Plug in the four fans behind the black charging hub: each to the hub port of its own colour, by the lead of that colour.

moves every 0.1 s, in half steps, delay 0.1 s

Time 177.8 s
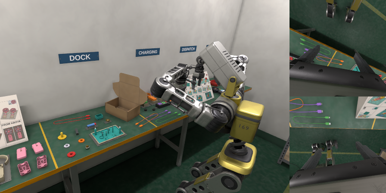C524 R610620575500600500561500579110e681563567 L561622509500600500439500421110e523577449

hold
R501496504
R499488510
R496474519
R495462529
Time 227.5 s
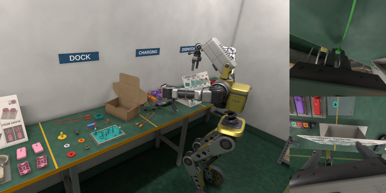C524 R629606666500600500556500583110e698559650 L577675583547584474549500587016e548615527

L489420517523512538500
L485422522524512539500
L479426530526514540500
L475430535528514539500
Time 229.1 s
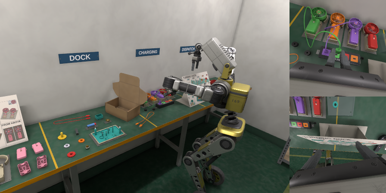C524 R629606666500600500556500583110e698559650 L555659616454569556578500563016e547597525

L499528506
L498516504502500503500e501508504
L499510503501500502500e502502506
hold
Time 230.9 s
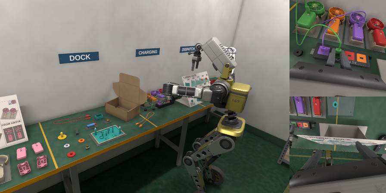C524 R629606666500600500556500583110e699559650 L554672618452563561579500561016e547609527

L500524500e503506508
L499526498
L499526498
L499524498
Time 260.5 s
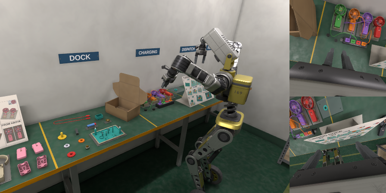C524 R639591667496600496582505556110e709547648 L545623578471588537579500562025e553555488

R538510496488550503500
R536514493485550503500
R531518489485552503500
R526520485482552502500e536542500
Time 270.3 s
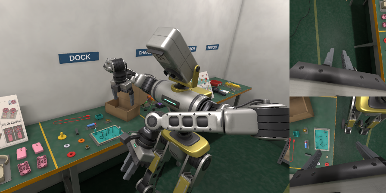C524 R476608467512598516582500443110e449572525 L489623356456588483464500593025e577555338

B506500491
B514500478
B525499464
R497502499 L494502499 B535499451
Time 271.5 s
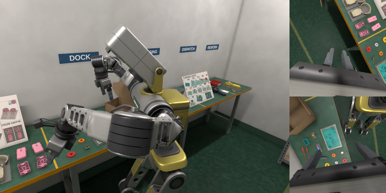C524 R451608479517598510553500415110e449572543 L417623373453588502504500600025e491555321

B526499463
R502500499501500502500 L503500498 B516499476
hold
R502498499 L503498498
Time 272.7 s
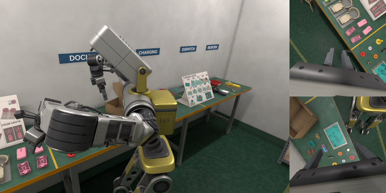C524 R444609486518598509542501409086e451572549 L399623383453588508516500599025e466555323

R466536546504500492460
R455546559505500489500
R448554566507500488500
R444558571507500488500
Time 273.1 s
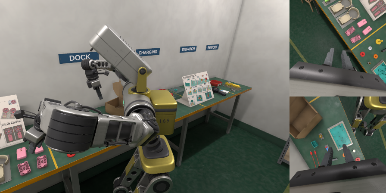C524 R436617497525596511542500409032e454578552 L399623383453588508516500599025e466555323

R443560574507500488500
R443560574507500488500
R442560572507500488500
R444560571507500488500
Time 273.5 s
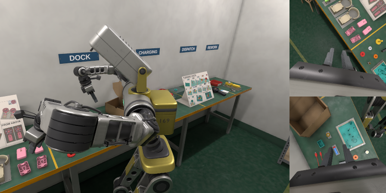C524 R424630512535593516542500409032e456584554 L399623383453588508516500599025e466555323

R444560571507500488500e478502488
R443560569507500488500
R443560569507498488500
R443564569507498488500
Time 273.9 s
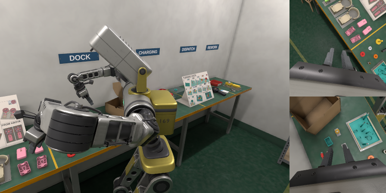C524 R410645530545587520541500409032e449586551 L399623383453588508516500599025e466555323

R444566568507500488500
R445566565507500488500
R448568563507498488500
R455568556505498489500
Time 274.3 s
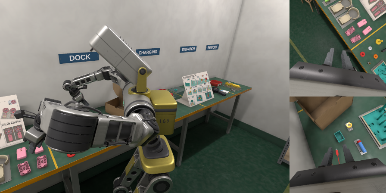C524 R401657543553582523541499409032e441590545 L399623383453588508516500599025e466555323

R465566549504500492500
R477554537504500495500
R487540523503498498500
R493526512502498499500
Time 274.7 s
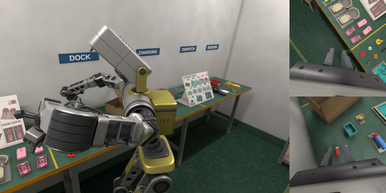C524 R395670552559577526541499409032e430599533 L399623383453588508516500599025e466555323

R499514506
hold
hold
hold
R498506501
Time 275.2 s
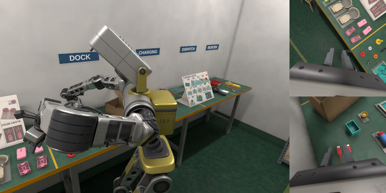C524 R395673554559577526542499409032e428602530 L399623383453588508516500599025e466555323

R498516501
R496528501501500502500
R494536499
R497538499
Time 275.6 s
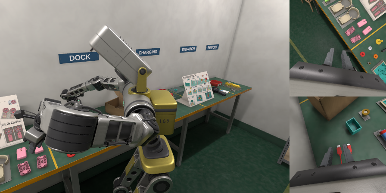C524 R394676554558577527541500409032e427604529 L399623383453588508516500599025e466555323

R497534499500502500500
R497524499
R497516499
hold
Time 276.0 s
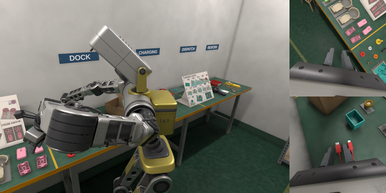C524 R394683554558577526540500409032e425611522 L399623383453588508516500599025e466555323

hold
hold
R500500500500500500468
hold
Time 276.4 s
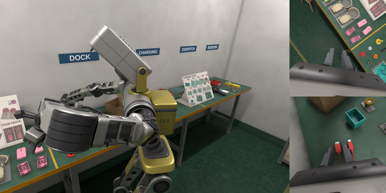C524 R393684554558577526541500409032e425612520 L399623383453588508516500599025e466555323

hold
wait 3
R500494500
R500486500499498503500
R499474503497496507500
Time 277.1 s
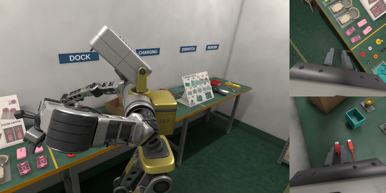C524 R393683554558577526541500409016e425612521 L399623383453588508516500599025e466555323

R501466502495496511500
R502456499493494514500
R502450499491490515500
R503444498489490519500
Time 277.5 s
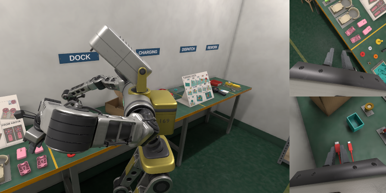C524 R393675554550583526545501411016e433599537 L399623383453588508516500599025e466555323

R503438498487488520500
R504426499485486524500
R503416498483484528500
R503406498478482532500
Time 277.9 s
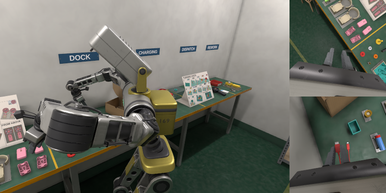C524 R394662554535591522552501415016e444592547 L399623383453588508516500599025e466555323

R504402499474480534500
R504400499472480533500
R503400498470478534500
R503402498469478533500
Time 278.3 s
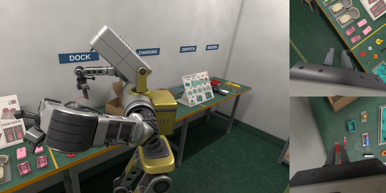C524 R395641553508599507564501423016e462588557 L399623383453588508516500599025e466555323

R504402499468478531500
R502402499465478530500
R502400499465480530500
R503398498465480528500
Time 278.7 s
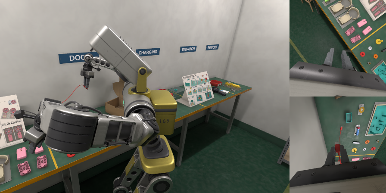C524 R396620553484597482576500435016e472589560 L399623383453588508516500599025e466555323

R503396498468480524500
R504396495470484520500
R506398491472488516500
R513404484477490513500
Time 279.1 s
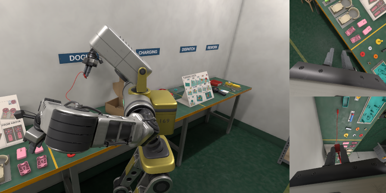C524 R396597553471585457584501446016e472587560 L399623383453588508516500599025e466555323

R518410476479494512500
R524418467483498511500
R531428460485502510500
R537436454489504505500
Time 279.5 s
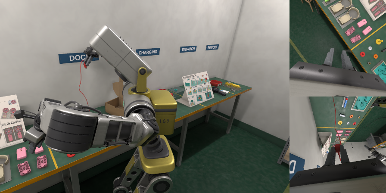C524 R400577548466575443586501450016e469584559 L399623383453588508516500599025e466555323

R538442449492508503500
R541450439497512502500
R550460434497514502500
R559472425497518499500
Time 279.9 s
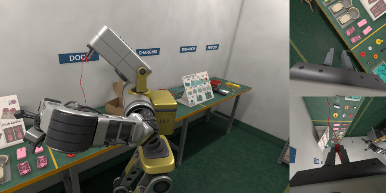C524 R409565537460570441583501444016e472585559 L399623383453588508516500599025e466555323

R563482418497520499500
R564490412500520500500
R566496411500520500500
R564498415499520498500
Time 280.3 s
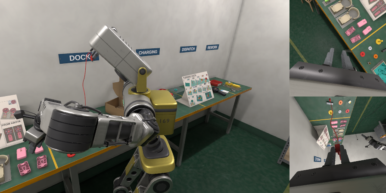C524 R422560519451570447574501433016e477587560 L399623383453588508516500599025e466555323

R558500421499518498500
R550500431499516498500
R544500440497514499500
R538500449498510501500e487474494
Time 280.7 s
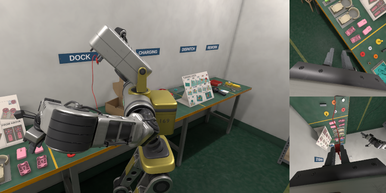C524 R435560502444570455564501423016e475585560 L399623383453588508516500599025e466555323

R534500454500510500500e491470494
R528500460499510498500
R526498463500508500500
R520498475500504500500
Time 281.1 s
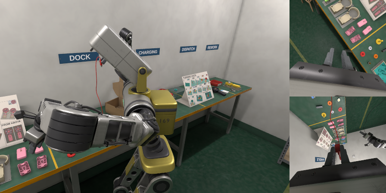C524 R442560492441569459557500418016e472579559 L399623383454588508516500599025e466555323

R510500486500502500500
R504500495
hold
hold
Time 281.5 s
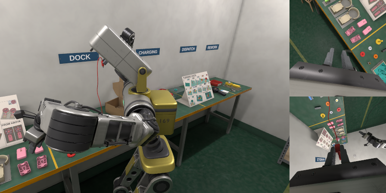C524 R445560489440569461555500417016e471576558 L399623383453588508516500599025e466555323

R500500500
hold
hold
B496500501
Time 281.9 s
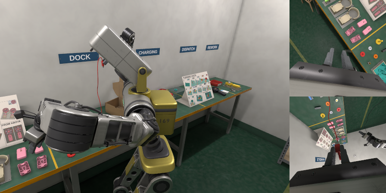C524 R445560489440569461555500417016e471576558 L399623383453588508516500599025e466555323

B488500502
B478500503
B467500505
B458500507
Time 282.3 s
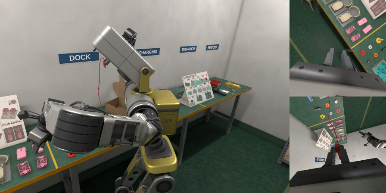C524 R449560489440570460556500417016e475576558 L403623383454588508516500599025e471555323

B450499508
B443499509
B438500510
B435500510
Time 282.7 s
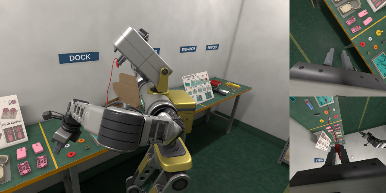C524 R468560491441570459558500418016e493576561 L425623384453588507514500599025e494555326

B433499510
B432499511
R501500502 B434499511
B437500510
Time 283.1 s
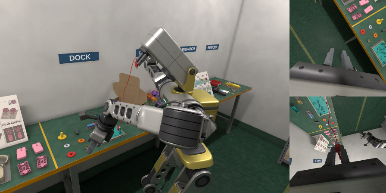C524 R495560494442569457560500420016e517576565 L456623386453588505510500599025e526555330

B442500509
B448500508
B455499507
B464499506
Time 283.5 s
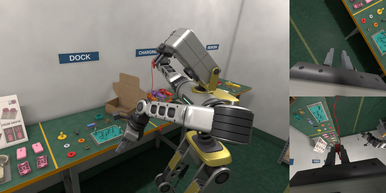C524 R519560498443569455562501422016e539576569 L483622388453588504508500600025e555555334

B474500504
B484500502
hold
B500500493
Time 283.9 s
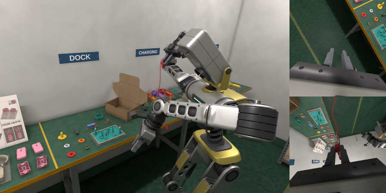C524 R531560500444569455563501423016e549576571 L496622390453588503506500600025e568555337

B501500480
B500500466
R504500502500502500500 B500500455
L499500503 B500500445
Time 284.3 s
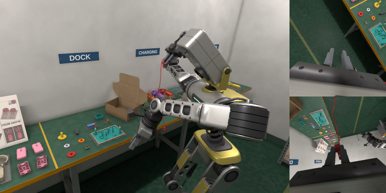C524 R533560503442569458559501419016e556576574 L492623395453588506512500599025e562555339

B501500436
L499500503 B501500429
R501500502 B500500425
B500500425
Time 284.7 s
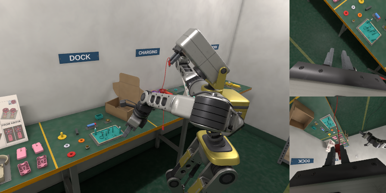C524 R543560515435570470542501409016e579575580 L483623417455588514530500595025e541555348

B501500426
B501500429
R498500501 B501500435
B501500444
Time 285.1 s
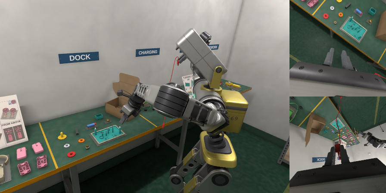C524 R559560525430569485521501402016e608575581 L478623443459588524550500586025e519555363

B500500454
L499500498 B500500465
R499500498 B500500478
L501500497 B501500491
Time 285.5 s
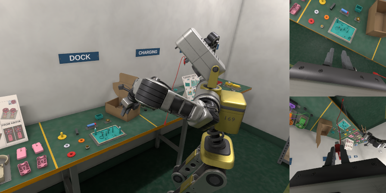C524 R570560530428569496507501400016e626575578 L478623461463588529562500578025e507555376

B508500493
L499500498 B521500484
B536499470
B548498460
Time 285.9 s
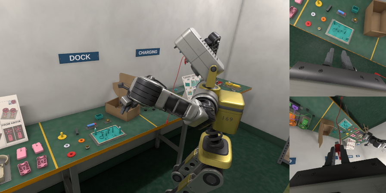C524 R570560532428569499503501400016e627575578 L475622466464588531565500576025e501555380

L498502504 B556498454
B559498452
B558497453
B552497457
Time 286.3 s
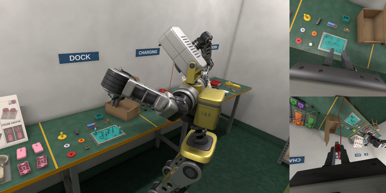C524 R558560547429570509488501401016e622575585 L455623496469588536576500565025e464555410

B542498465
B529499476
L502498496 B514500488
R502498496 L502498496
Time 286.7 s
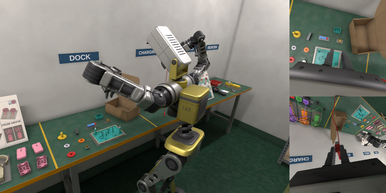C524 R552560558430570515479500402016e620575588 L445623516473588538581500558025e450555425

hold
hold
hold
hold
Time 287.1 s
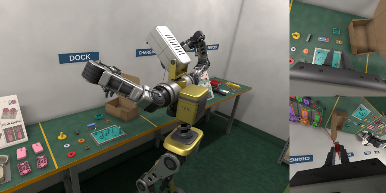C524 R552560557430569516479501402016e620575588 L445623516473588539582500558025e449555426

hold
hold
hold
hold
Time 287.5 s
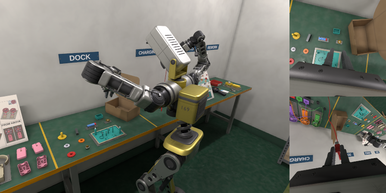C524 R552560558430570516479501402016e620575588 L445623516473588539582500558025e449555426

hold
hold
hold
hold
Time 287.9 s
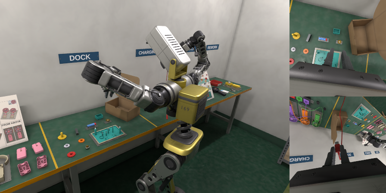C524 R552560558430570516479501402016e620575588 L445623516473588539582500558025e449555426

hold
hold
hold
hold
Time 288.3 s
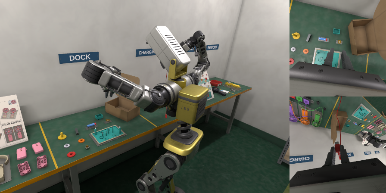C524 R552560558430570516479501402016e620575588 L445623516473588539582500558025e449555426

hold
hold
hold
hold
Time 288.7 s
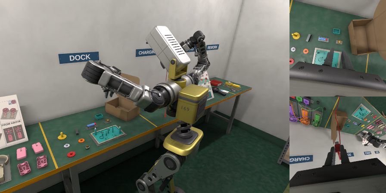C524 R552560558430570516479501402016e620575588 L445623516473588539582500558025e449555426

hold
hold
hold
hold
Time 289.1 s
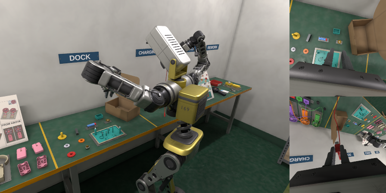C524 R552560558430570516479501402016e620575588 L445623516473588539582500558025e449555426

hold
hold
hold
hold
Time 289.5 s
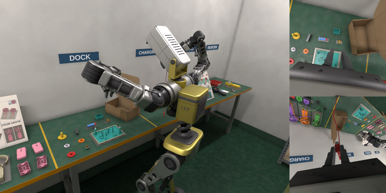C524 R552560558430570516479501402016e620575588 L445623516473588539582500558025e449555426

hold
hold
hold
hold
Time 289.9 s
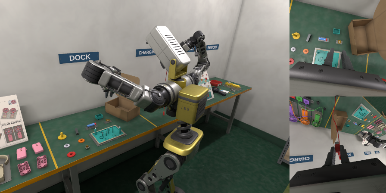C524 R552560558430570516479501402016e620575588 L445623516473588539582500558025e449555426

hold
hold
hold
hold
